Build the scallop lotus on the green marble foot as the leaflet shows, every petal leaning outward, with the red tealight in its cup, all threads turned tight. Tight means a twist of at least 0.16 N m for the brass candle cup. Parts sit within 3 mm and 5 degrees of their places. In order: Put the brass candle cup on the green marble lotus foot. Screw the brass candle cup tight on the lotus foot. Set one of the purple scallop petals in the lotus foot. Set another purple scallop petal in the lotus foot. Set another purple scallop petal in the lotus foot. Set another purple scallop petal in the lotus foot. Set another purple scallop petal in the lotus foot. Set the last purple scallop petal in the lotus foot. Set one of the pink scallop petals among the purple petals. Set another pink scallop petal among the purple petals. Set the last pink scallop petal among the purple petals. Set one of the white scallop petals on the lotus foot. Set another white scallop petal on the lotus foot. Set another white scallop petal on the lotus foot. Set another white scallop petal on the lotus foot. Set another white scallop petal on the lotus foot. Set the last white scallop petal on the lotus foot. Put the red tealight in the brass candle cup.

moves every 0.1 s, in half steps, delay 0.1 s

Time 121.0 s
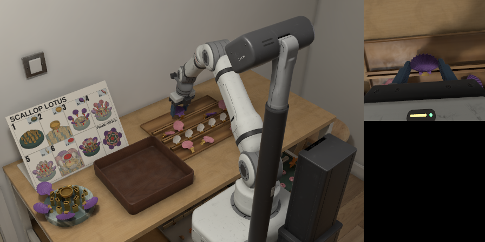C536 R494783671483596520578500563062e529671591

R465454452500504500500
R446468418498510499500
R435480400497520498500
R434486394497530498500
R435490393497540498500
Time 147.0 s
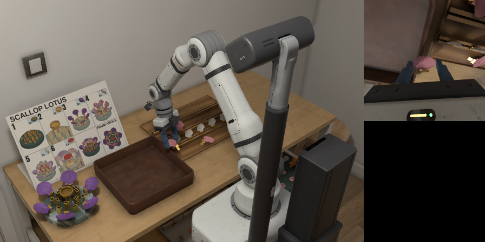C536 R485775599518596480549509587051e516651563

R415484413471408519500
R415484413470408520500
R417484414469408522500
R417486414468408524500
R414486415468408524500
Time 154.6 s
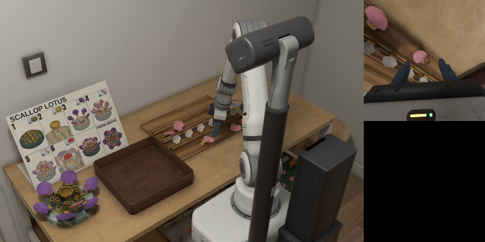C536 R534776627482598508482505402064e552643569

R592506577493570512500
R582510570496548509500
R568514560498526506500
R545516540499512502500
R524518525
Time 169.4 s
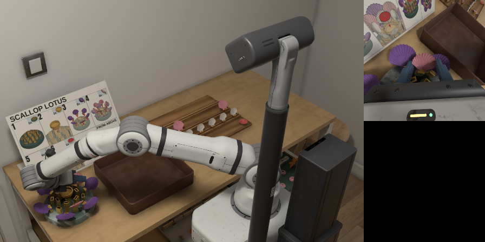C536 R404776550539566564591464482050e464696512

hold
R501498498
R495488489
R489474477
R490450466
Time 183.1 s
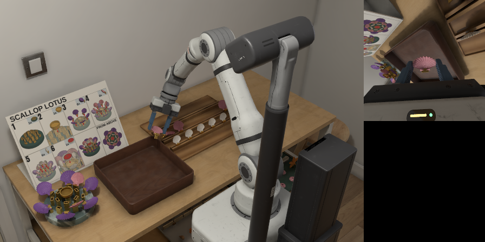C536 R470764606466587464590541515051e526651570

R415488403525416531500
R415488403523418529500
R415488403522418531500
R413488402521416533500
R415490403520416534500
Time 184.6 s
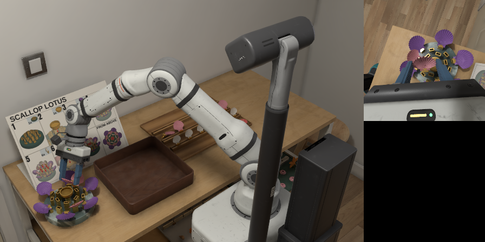C536 R400759527482587454410505543051e488659534

R452550447501490506500
R475548474
R490536493
R500518500
R502506501
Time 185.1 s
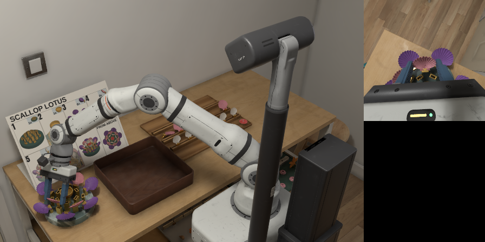C536 R390770517483587453407501536051e478670529

hold
hold
hold
R498504499502502501500
R496508499
R497508498502502501500
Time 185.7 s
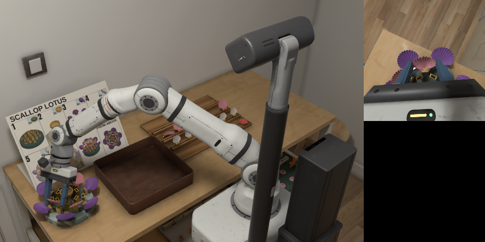C536 R390771517482587454407500537051e478670528

R500510500
R501510498
R500510500
R500510500
R500508500
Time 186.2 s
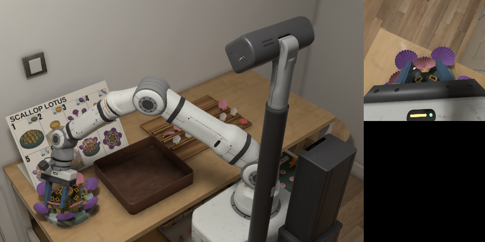C536 R390774517481587455407499537051e477672528

R500508500
R500508500
R500506500
hold
hold
R502502501500500500510
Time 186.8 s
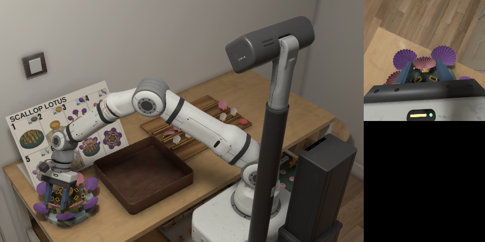C536 R390776517481587455407499537051e476673528

R502502501500500500508
hold
hold
R500488500
R500472500
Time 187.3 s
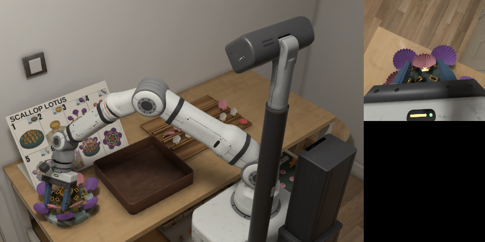C536 R390776517481587455407499537059e476673529

R515456516
R541448542
R566452568500504497506
R583468586502510494500
R592486595503516490500
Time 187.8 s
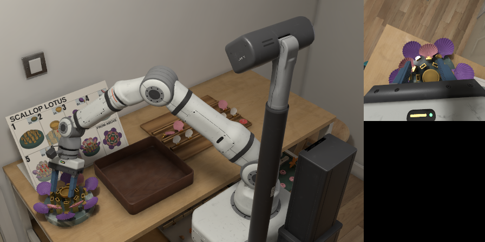C536 R398766525481587455408500539059e484663532

R595496597504524488500
R594502599505530486500
R594504599505536484500
R595506600506540482500
R594508601507542483500
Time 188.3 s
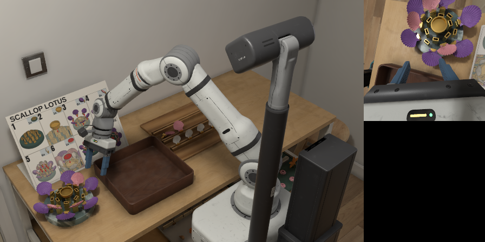C536 R423764551480590462420508560065e499652542

R594506601507542483500
R593506600507542483500
R593506600508544486500
R595508600508544486500
R594506601508544489500
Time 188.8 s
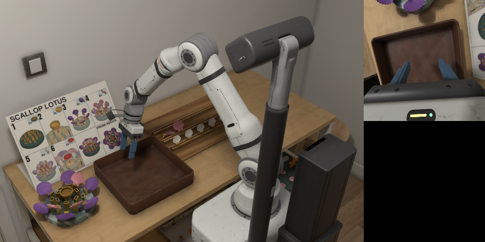C536 R449766578481595475451513586065e512646551

R594506601507544490500
R594506601507546490500
R594506601509546492500
R593506603508546493500
R593506603506546495500
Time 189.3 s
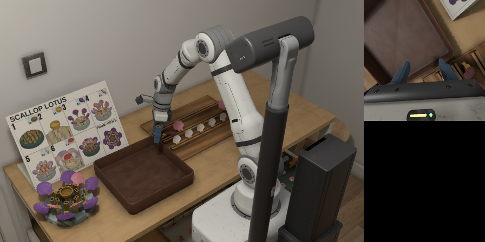C536 R474767605482598489491510599065e524645559

R593506603508546496500
R594506601510546497500
R594506601508546499500
R593506603508546499500
R593506603507546500500
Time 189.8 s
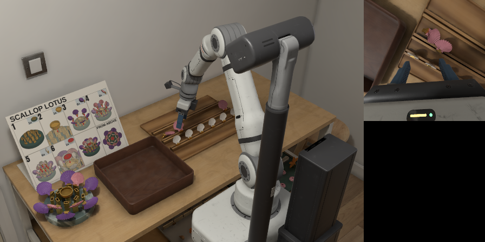C536 R500769631482598502533504594065e536647569

R593506603508546503500
R593506603508544503500
R594506601508538503500
R594504601508532503500
R594504601505526504500
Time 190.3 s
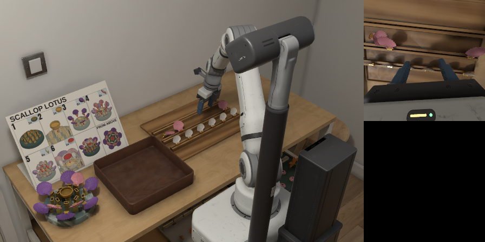C536 R525770658483597515567500574065e547653580

R586508593503520502500
R574514582502512501500
R554516562503506500500
R533518539
R513514519
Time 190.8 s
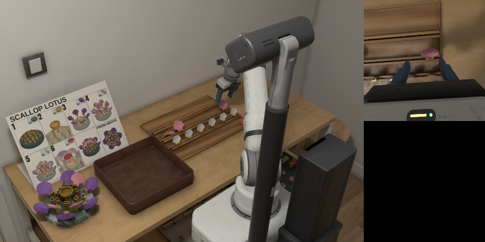C536 R546773681483597520578500563065e557665592

R504508508
hold
hold
hold
R496514502
R492530504
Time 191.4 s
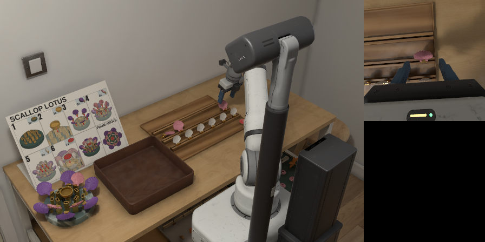C536 R548775684484597521578500563065e558667594

R490540507
R491538508
R494532505
R495522504
R498512503
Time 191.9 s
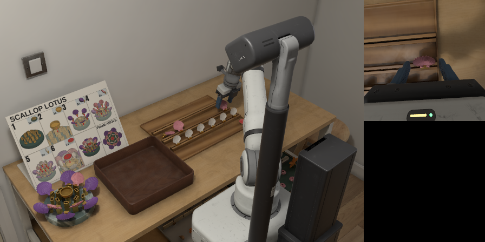C536 R546784685484597520578500563065e557673598

hold
R500500500
R500500500502500501476
hold
hold
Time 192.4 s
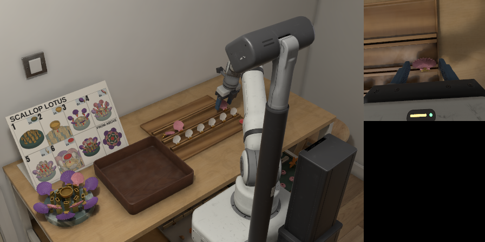C536 R546786686484596521578500563065e557674599

hold
hold
hold
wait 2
R500482500
R499464502
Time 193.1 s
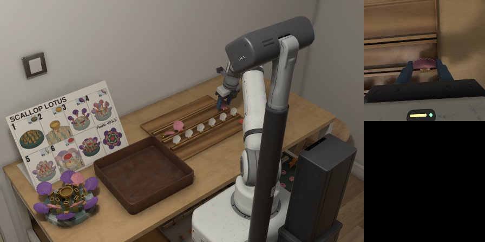C536 R546786686483596521578500563051e557674599

R493446500
R482438491
R453438466498498499500
R427446437
R412460418500494500500
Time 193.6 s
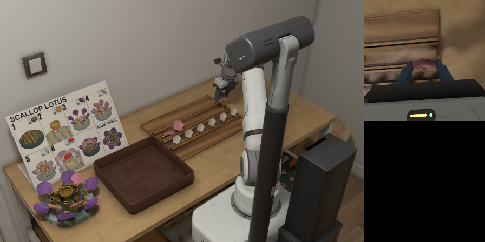C536 R541772683483596521578500563051e555666593

R405474410499490502500
R403484406497486500500
R403488406497482500500
R403490406497480500500
R403492406497478500500
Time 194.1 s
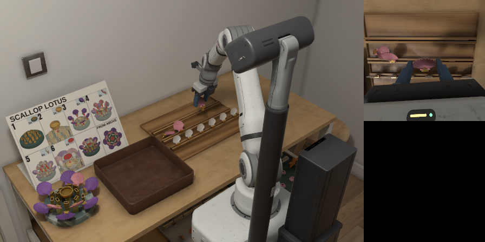C536 R515765659482597519571500571051e543651578

R401492405499478502500
R401492405499478502500
R403490406499478502500
R403492406499476502500
R401492405498476503500
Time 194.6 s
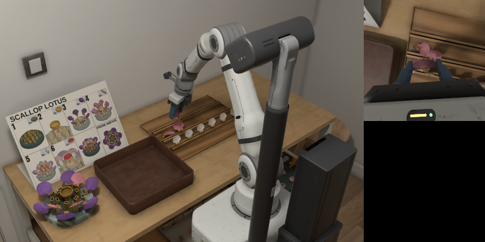C536 R488763634478597514555501583051e532645565

R401492405498478503500
R403490406500478503500
R403490406500476503500
R401492405499476504500
R400492407499478504500
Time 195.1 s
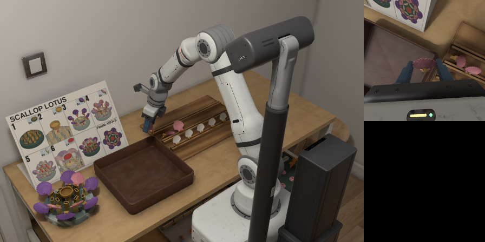C536 R462761608474596509536501593051e523642553

R400492407499478504500
R400492407500478503500
R401492405500478503500
R401492405501478506500
R401492408501476506500
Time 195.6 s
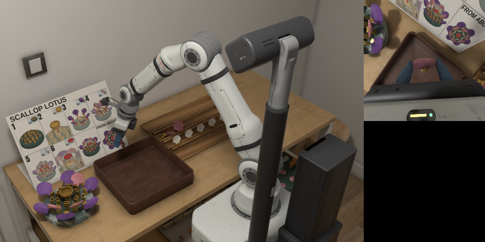C536 R435759583471596503516501599051e511643543

R401492408501476506500
R400492407501478506500
R401494405501480506500
R400498407501482506500
R401504408501484506500
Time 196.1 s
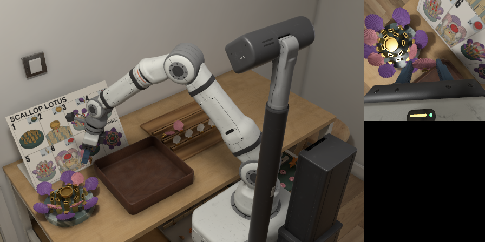C536 R408757558467594498495500600051e499649533

R401514408500486503500
R406524411500490503500
R423542429
R445552447500498503500
R469548472
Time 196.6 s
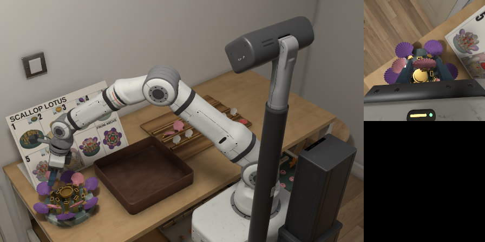C536 R383762534465594495485499599051e483662524

R487538491
R500520500
R502506501
hold
hold
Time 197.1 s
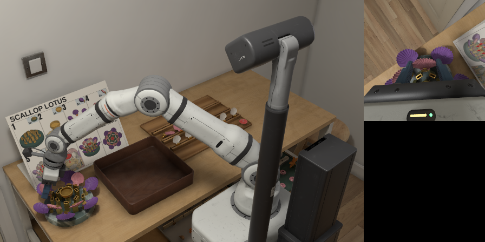C536 R379771530464593495484499599051e478668523

hold
R500504500499500502500
R502508501499502504500
R502510501
R500510500
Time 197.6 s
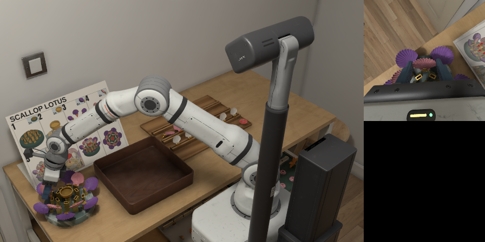C536 R379772531462593495485499599051e478668523

R500512500
R500510500
R500508500
R500510500
R500510500
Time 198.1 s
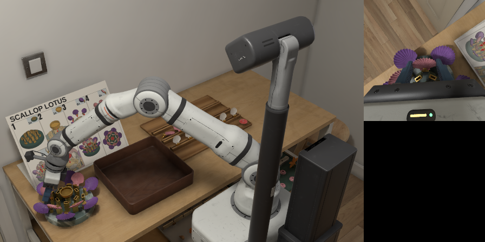C536 R379775531462593495485499599051e478669523

R500510500
hold
hold
R500502500500500500510
R500502500500500500508
